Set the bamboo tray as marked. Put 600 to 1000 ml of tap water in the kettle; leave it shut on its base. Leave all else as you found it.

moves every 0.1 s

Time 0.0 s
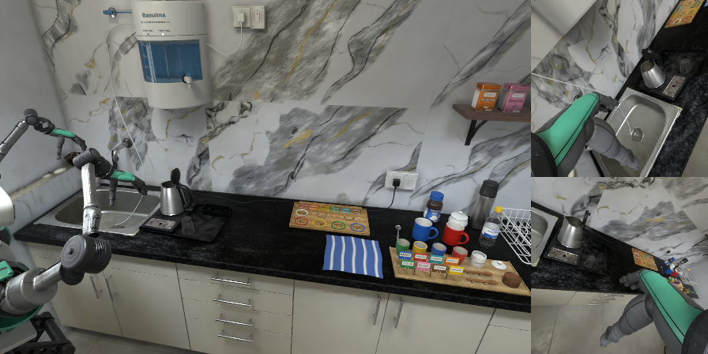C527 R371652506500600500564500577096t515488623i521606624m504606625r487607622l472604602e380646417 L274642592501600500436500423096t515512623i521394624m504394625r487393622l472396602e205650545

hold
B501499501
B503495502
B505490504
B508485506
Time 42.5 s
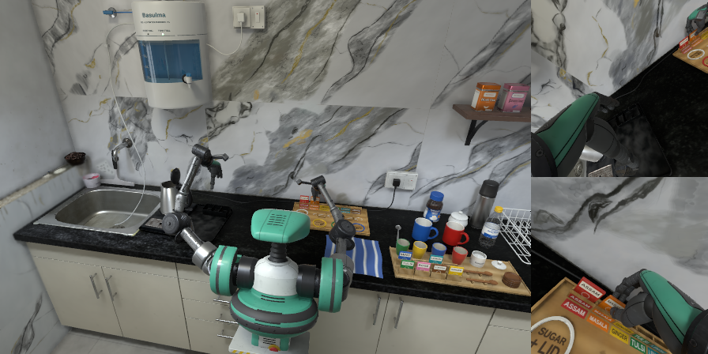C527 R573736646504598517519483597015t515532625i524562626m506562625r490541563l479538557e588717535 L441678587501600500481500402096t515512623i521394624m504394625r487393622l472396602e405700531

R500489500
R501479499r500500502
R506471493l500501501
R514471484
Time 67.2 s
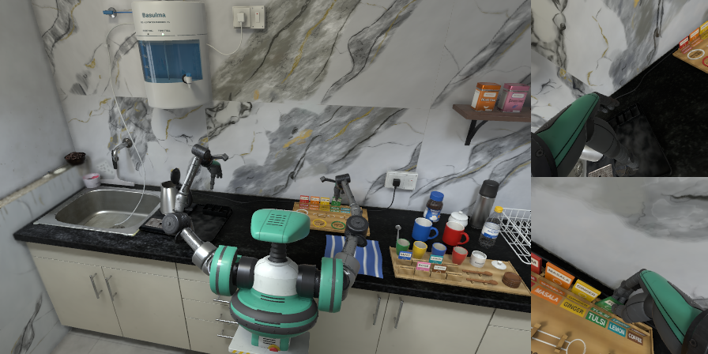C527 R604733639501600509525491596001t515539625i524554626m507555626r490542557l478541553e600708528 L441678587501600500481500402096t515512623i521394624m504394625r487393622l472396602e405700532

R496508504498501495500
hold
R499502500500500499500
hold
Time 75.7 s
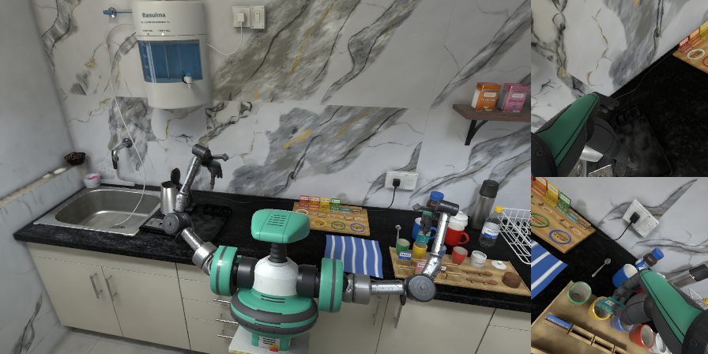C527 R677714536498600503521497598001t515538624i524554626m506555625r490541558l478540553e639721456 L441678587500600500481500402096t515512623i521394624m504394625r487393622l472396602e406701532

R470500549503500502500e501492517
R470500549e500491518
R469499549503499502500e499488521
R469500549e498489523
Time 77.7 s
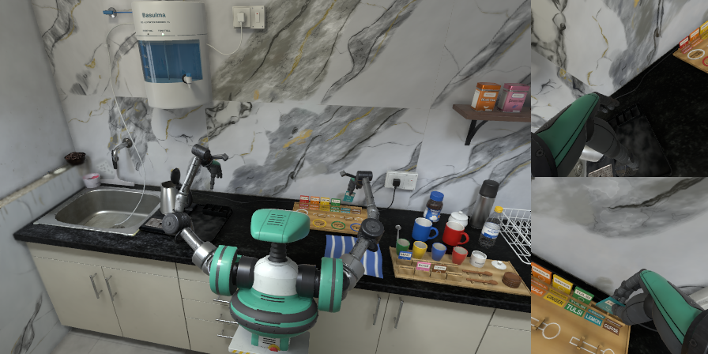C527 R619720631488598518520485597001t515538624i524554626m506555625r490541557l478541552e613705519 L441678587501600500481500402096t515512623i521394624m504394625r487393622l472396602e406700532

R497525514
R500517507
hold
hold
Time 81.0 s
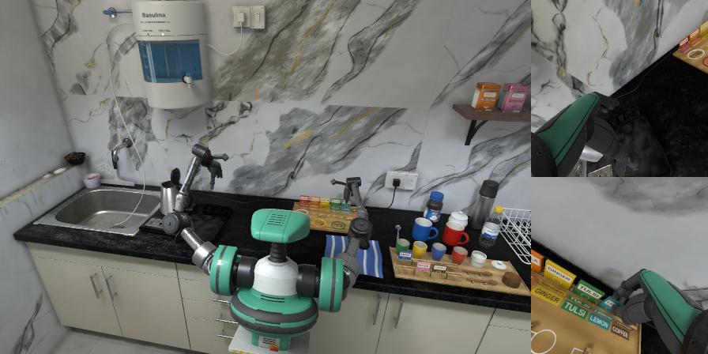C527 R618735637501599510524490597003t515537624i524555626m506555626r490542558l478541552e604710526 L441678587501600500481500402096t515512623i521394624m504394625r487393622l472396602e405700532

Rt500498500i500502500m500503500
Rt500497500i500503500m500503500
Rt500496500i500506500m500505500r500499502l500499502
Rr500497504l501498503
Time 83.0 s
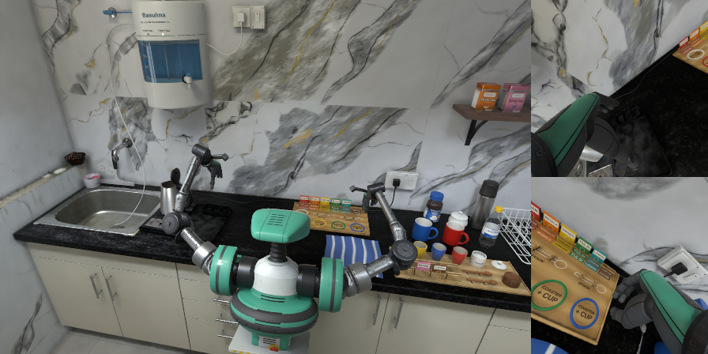C527 R632723590501600507524493597015t515532624i524562626m507562625r490540566l478539560e636710485 L441678587501600500481500402096t515512623i521394624m504394625r487393622l472396602e405700532

R515500451
R512499461
R508499472498500500500
R503499486
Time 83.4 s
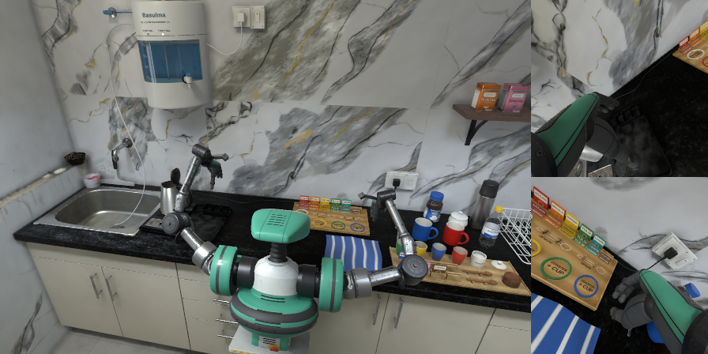C527 R636723574501600506523494597015t515532624i524562626m507562625r490540566l478539560e639715472 L442678587501600500481500402096t515512623i521394624m504394625r487393622l472396602e405700532

hold
R500500500
hold
hold
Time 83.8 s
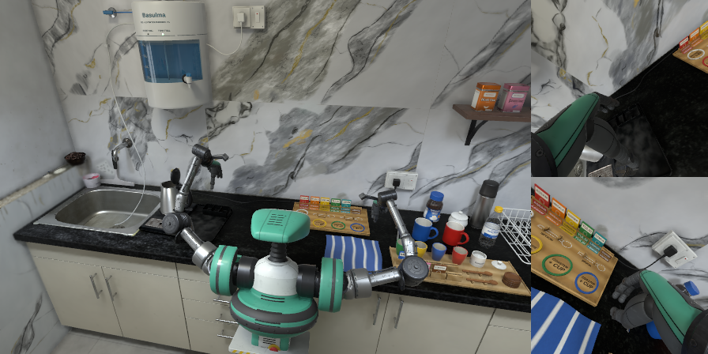C527 R637723573500600505523495597015t515532624i524562626m507562625r490540566l478539560e639715471 L441678588501600500481500402096t515512623i521394624m504394625r487393622l472396602e405700532

B500495500
B500483500
B500467500
B500454500
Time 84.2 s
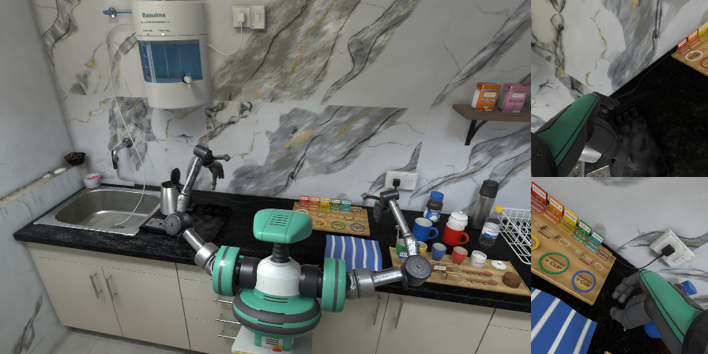C527 R641722572501600505523495597015t515532624i524562626m507562625r490540566l478539560e645715470 L445679587501600500481500402096t515512623i521394624m504394625r487393622l472396602e411700530

B499447499
B499447499
B500453499
B500466500
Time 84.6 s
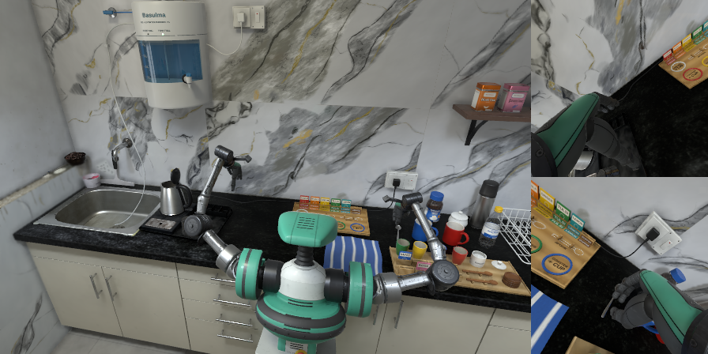C527 R664723566500600505523495597015t515532624i524562626m507562625r490540566l478539560e665715465 L469678582500600500480501402096t515512623i521394624m504394625r487393622l472396602e432700526

B500483500
hold
hold
hold
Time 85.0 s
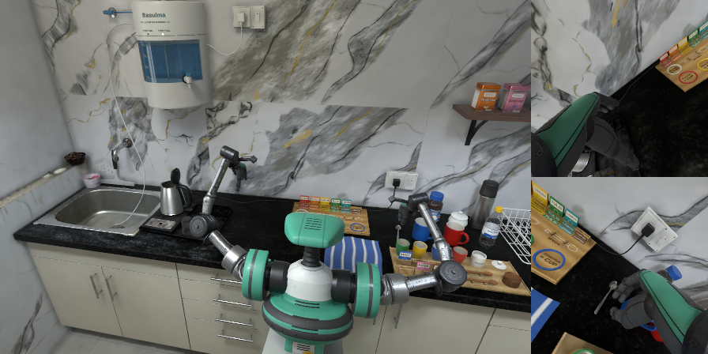C527 R667723566500600505523495597015t515532624i524562626m507562625r490540566l478539560e669715465 L471678581501600500481500402096t515512623i521394624m504394625r487393622l472396602e436700525

hold
hold
hold
hold
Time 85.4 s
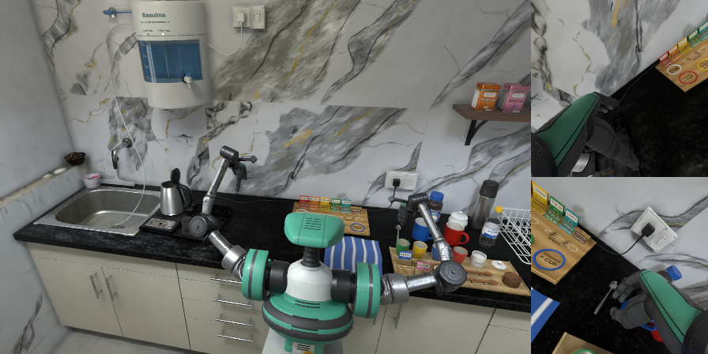C527 R667723566500600505523495597015t515532624i524562626m507562625r490540566l478539560e669715465 L472678581500600500480500402096t515512623i521394624m504394625r487393622l472396602e436700526

hold
hold
hold
R503500491
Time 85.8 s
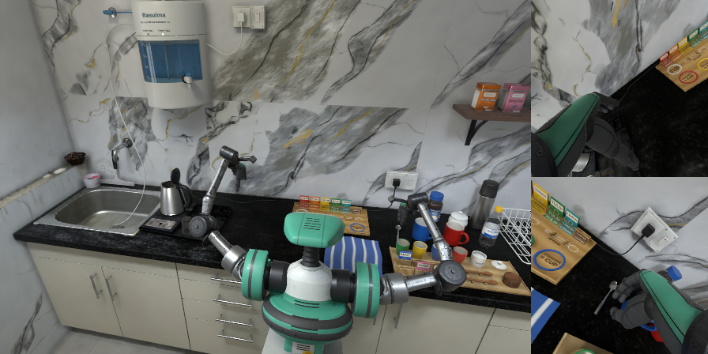C527 R667723566500600505523495597015t515532624i524562626m507562625r490540566l478539560e669715465 L472678581501600500480500402096t515512623i521394624m504394625r487393622l472396602e436700525

R505500481
R509500468
R512500459499499500500
R515500452
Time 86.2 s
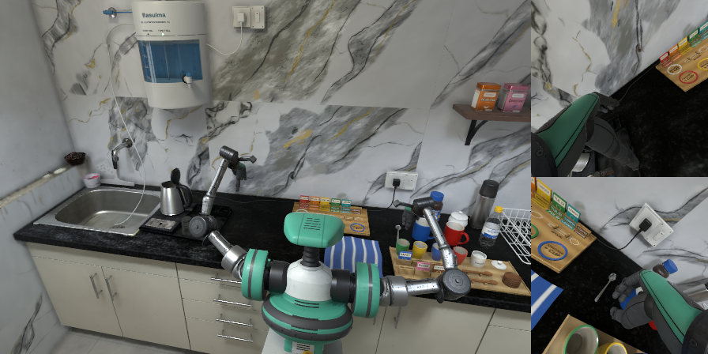C527 R670723555501600505523495597015t515532624i524562626m507562625r490540566l478539560e670718456 L472678581501600500480500402096t515512623i521394624m504394625r487393622l472396602e436700525

R515501449498499500500
R515501448
R515501448
R516501448498499501500e492518467
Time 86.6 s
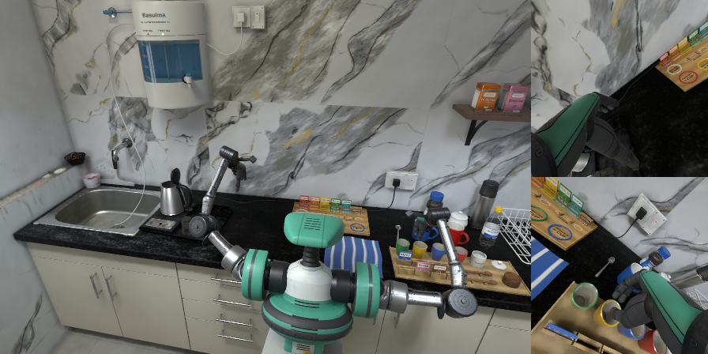C527 R676724534501600504522496597015t515532624i524562626m507562625r490540566l478539560e668725440 L472678581501600500480500402096t515512623i521394624m504394625r487393622l472396602e436700525

R516501447e491519471
R516501448498499500500e489520475
R516501449e489518477
R514502453498499500500e489516479
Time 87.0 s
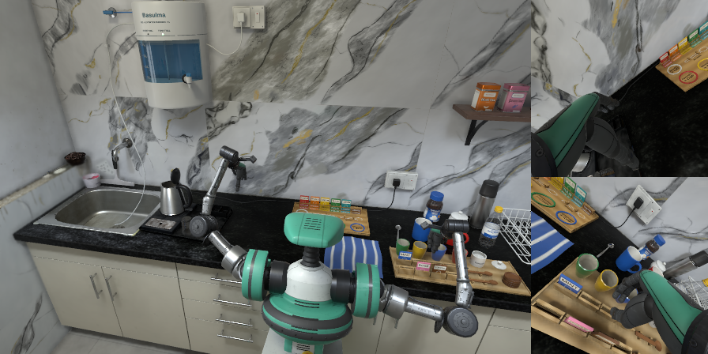C527 R683724514501600502521498598015t515532624i524562626m507562625r490540566l478539560e664733429 L472678581501600500480500402096t515512623i521394624m504394625r487393622l472396602e436700526

R511505460
R507511475
R504513489
R501510497
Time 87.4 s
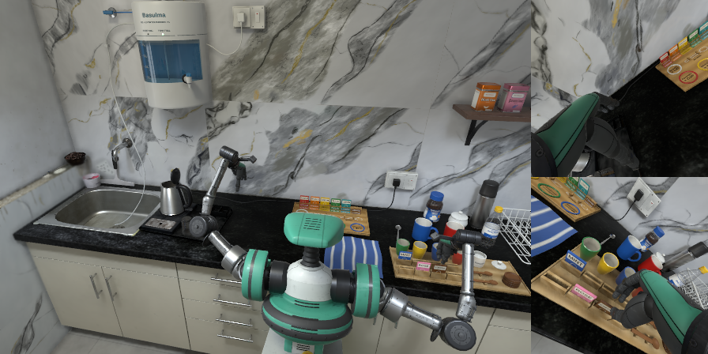C527 R686728502501600501521499598015t515532624i524562626m507562625r490540566l478539560e660738423 L472678581501600500480500402096t515512623i521394624m504394625r487393622l472396602e436700526

hold
hold
hold
hold
R500507500
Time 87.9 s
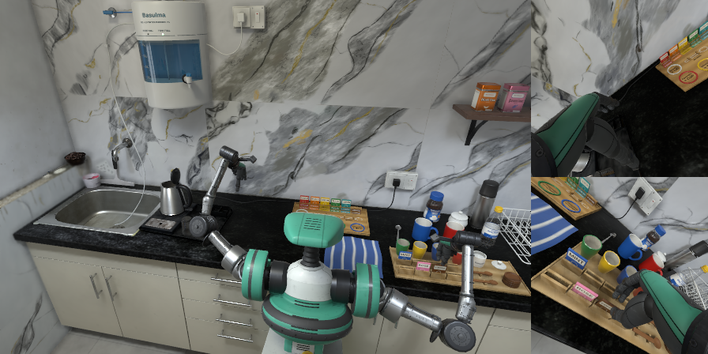C527 R686729502500600500521500598015t515532624i524562626m507562625r490540566l478539560e659738422 L472678581501600500480500402096t515512623i521394624m504394625r487393622l472396602e436700526

R499515500500501500500
R499519499
R499517499
R500511500
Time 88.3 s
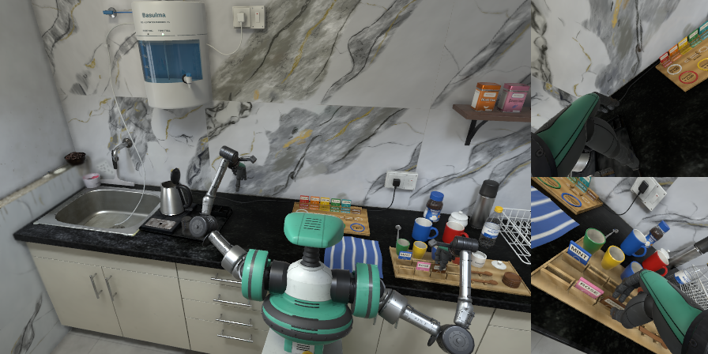C527 R685736502500600500522500598015t515532624i524562626m507562625r490540566l478539560e657740419 L472678581501600500480500402096t515512623i521394624m504394625r487393622l472396602e436700526

hold
R500500500
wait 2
Rt500505500i500494500m500495500
hold
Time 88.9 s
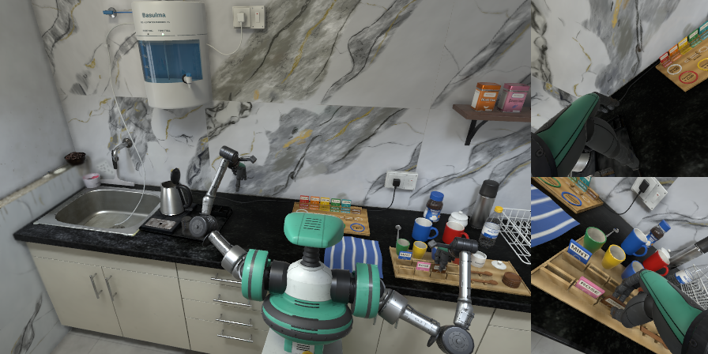C527 R685737502500600500522500598010t515534624i524559626m507559626r490540566l478539560e656741418 L472678581501600500480500402096t515512623i521394624m504394625r487393622l472396602e436700526

Rt500505500i500493499m500495500
Rt500504500i500493499m500494500
Rt500504500m500494500
Rt500501499i499499499m500499499
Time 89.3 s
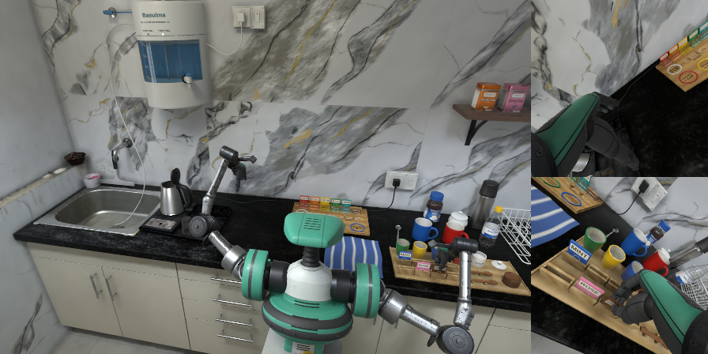C527 R685736502500600500522499598002t515537625i525554626m507554626r490540566l478539560e656741418 L472678581501600500480500402096t515512623i521394624m504394625r487393622l472396602e436700526

Rt500505498i499497499m499498498r500500499l501500499
Rt501508497i499496498m499497498r500500497l501500497
R500494499e503500505
R500485499r500500497l500500497e506498509
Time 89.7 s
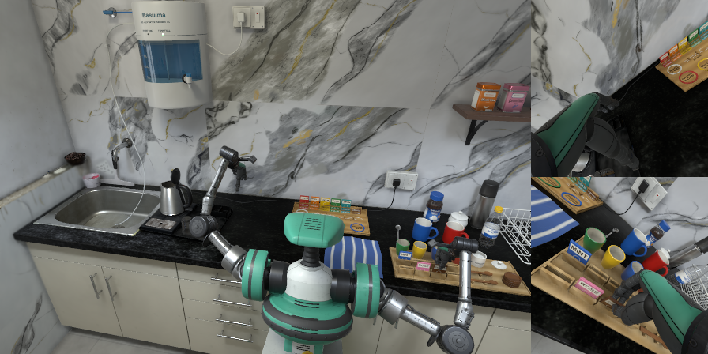C527 R686735502500600500522500598001t515538624i524554625m506555625r490540563l479539557e657741419 L472678581501600500480500402096t515512623i521394624m504394625r487393622l472396602e436700526

R500473500r500500497
R500465500r500500497l500500498
R499462501r500500497l500501498
R498461503
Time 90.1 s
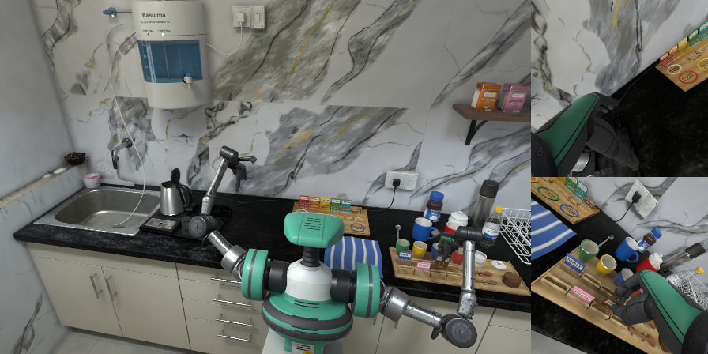C527 R685722502500600500522499598001t515538624i524554625m506555625r490540559l479540554e661736424 L472678581501600500480500402096t515512623i521394624m504394625r487393622l472396602e436700525

R497463508
R494466514500500501500r500501499l500501498
R490471524501500501500
R485478536
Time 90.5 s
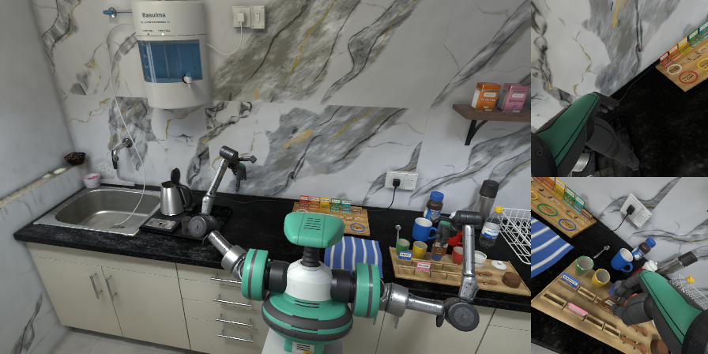C527 R682709509499600501522499598001t515538624i524554625m506555625r491541558l478541552e666728434 L472678581501600500481500402096t515512623i521394624m504394625r487393622l472396602e436700525

R481488546502500501500r499501499
R479497552502499501500
R478502553503500502500
R478503553
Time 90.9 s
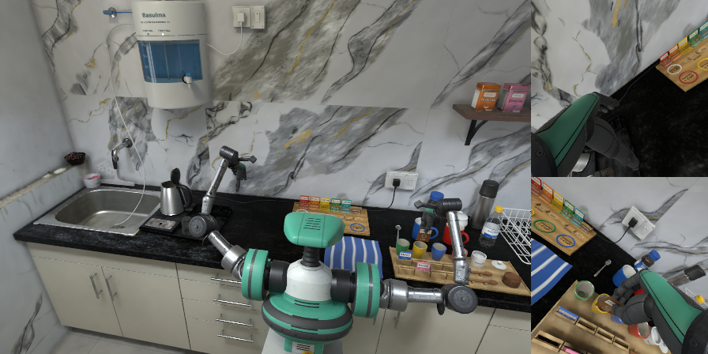C527 R674708530497600504521497598001t515538624i524554625m506555625r490541557l478541552e669721445 L472678581500600500480500402096t515512623i521394624m504394625r487393622l472396602e436700525

R477503553503500502500
R477504554
R478504553503500501500
R478504553503500501500e497487533
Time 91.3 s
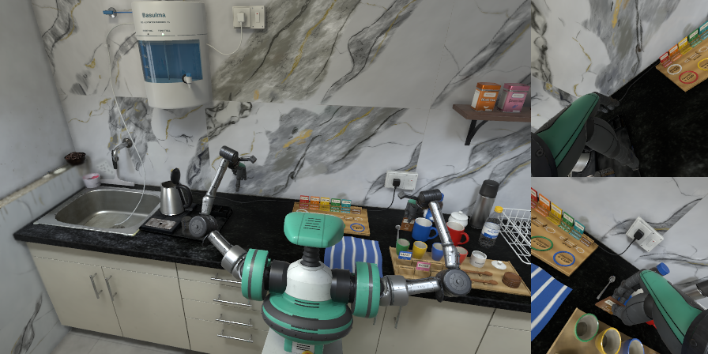C527 R665709552496600506521495598001t515538624i524554625m506555625r490541557l478541552e670716458 L472678581500600500480500402096t515512623i521394624m504394625r487393622l472396602e436700525

R478503553503500502500e496486533
R478503553503500502500
R478503554503500501500
R478503553503500501500
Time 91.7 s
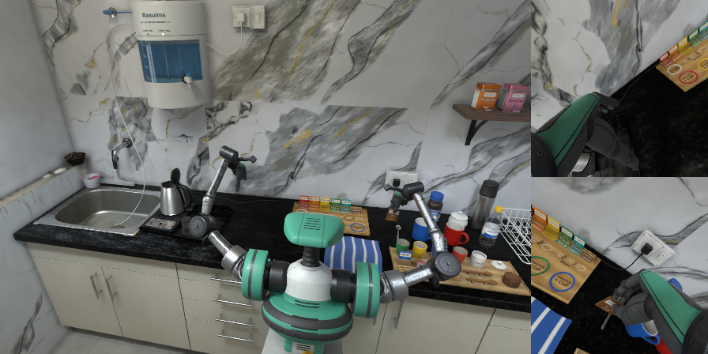C527 R656711573493599509521493598001t515538624i524554625m506555626r490541557l478541552e667711472 L472678581500600500480501402096t515512623i521394624m504394625r487393622l472396602e436700525

R478503553503500501500
R478503553504500502500
R478503554e480490539
R478503554503500501500e477490539
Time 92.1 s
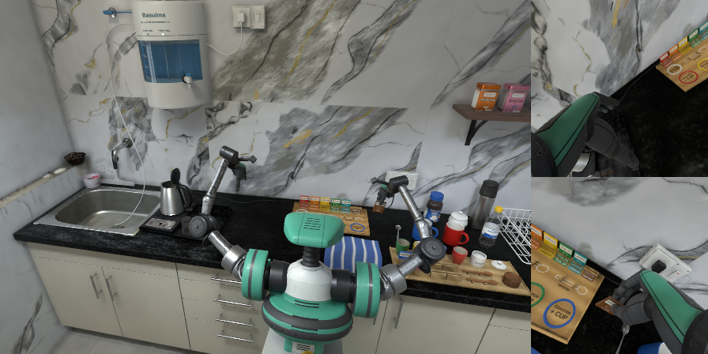C527 R647712595491599512521490597001t515538624i524554625m506555626r490541557l478541552e661707489 L472678581500600500481500402096t515512623i521394624m504394625r487393622l472396602e436700525

R478503553503500501500e474492540
R478504553503500501500e470494541
R479505553503500501500e465495539
R480507552503500501500
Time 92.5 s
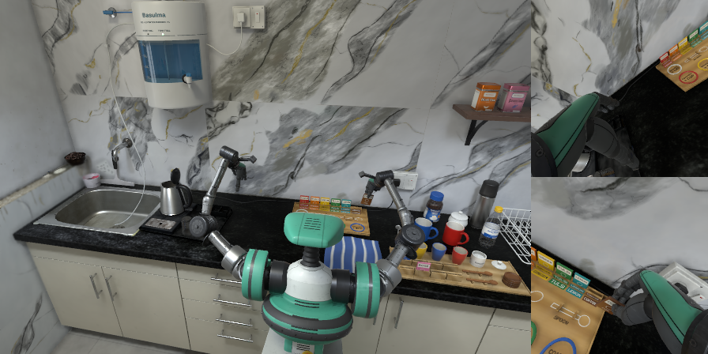C527 R638714616489598514521488597001t515538624i524554625m506555626r490541557l478541552e649704506 L472678581500600500480500402096t515512623i521394624m504394625r487393622l472396602e436700526

R483514546503500501500
R488524537
R494527525502501500500
R498525514
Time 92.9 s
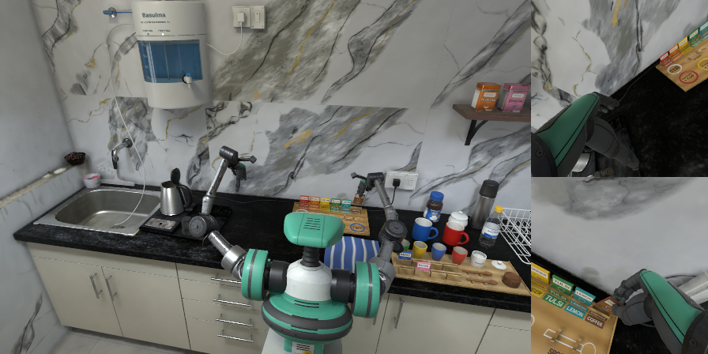C527 R634723630488598516521486597001t515538624i524554625m506555626r490541557l478541552e636706518 L472678581501600500481500402096t515512623i521394624m504394625r487393622l472396602e436700525

R500517506
R501508502
hold
R500499500
hold
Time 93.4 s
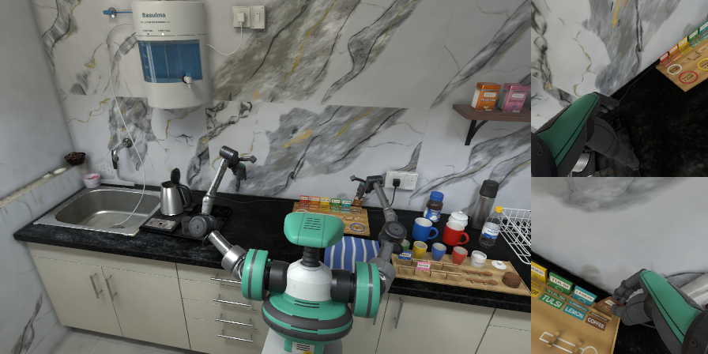C527 R634726631488598517521486597001t515538624i524554625m506555626r490541557l478541552e636709518 L472678581501600500480500402096t515512623i521394624m504394625r487393622l472396602e436700525

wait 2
R499502500499501500500
R499504500498501500500
R499506501
R501506500
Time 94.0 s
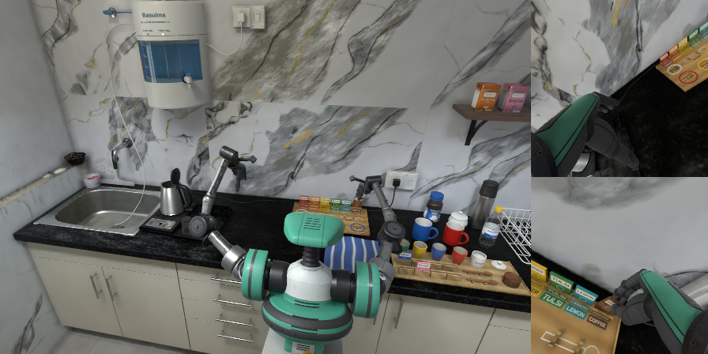C527 R633728631488598515522488597001t515538624i524554625m506555626r490541557l478541552e635709519 L472678581501600500480500402096t515512623i521394624m504394625r487393622l472396602e436700525

R503506499
R505505499500501500500t500506499i498496499m500496498r500501500
R501506500499501496500
R495507501498501492500
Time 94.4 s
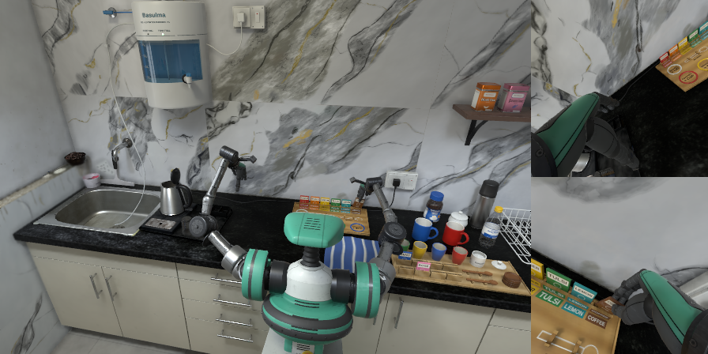C527 R635730631490598515523487597001t515538625i523554626m506555625r490542557l478541552e636710519 L472678581501600500480500402096t515512623i521394624m504394625r487393622l472396602e436700525

R492508504497501491500
R495508505497501493500
R496508505498501494500
R497508504498501495500
